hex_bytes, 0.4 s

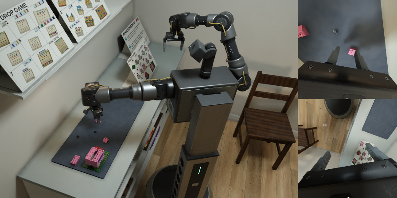R 225 968 1648, 0 100 0, -97 0 -22, 110. L -276 1401 1362, 1 100 0, -56 1 83, 46. Base. Camera 2266, 4 66 75, 100 -6 0

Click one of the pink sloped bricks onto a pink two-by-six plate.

80080080080080080000075A91A8A78018028A4951800800800
